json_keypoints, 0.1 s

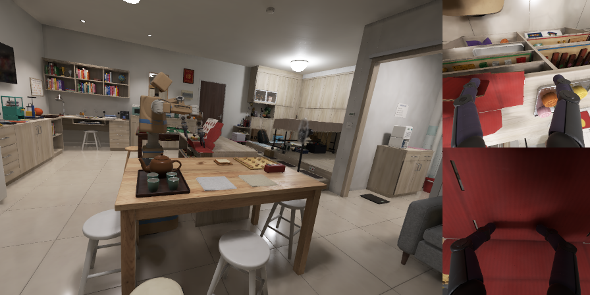R 480 -69 19, 23 1 -97, 1 100 1, 72, tips 0 -45 146, 0 44 147. L 370 221 50, 24 13 -96, 2 99 14, 126, tips 0 75 146, 0 -74 146. Base. Camera -91 -1855 386, 39 90 -19, 92 -38 9
{"right": {"points": [452.6, -69.6, 135.6, 479.7, -114.9, 18.4, 480.8, -22.7, 19.3], "thumb": [0.0, -45.1, 146.1], "index": [0.0, 43.8, 146.7]}, "left": {"points": [341.0, 205.5, 165.4, 371.6, 293.6, 60.4, 368.4, 149.0, 39.7], "thumb": [0.0, 74.8, 146.0], "index": [0.0, -74.3, 146.5]}, "base": [0.0, 0.0, 0.000]}

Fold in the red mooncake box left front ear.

{"right": {"points": [451.4, -68.9, 126.3, 477.8, -123.9, 9.4, 478.6, -14.5, 9.2], "thumb": [0.0, -49.4, 146.9], "index": [0.0, 56.8, 146.7]}, "left": {"points": [379.5, 195.2, 167.5, 402.7, 282.9, 60.3, 399.4, 138.2, 40.6], "thumb": [0.0, 74.9, 146.1], "index": [0.0, -73.3, 146.6]}, "base": [-0.1, 0.0, 0.000]}
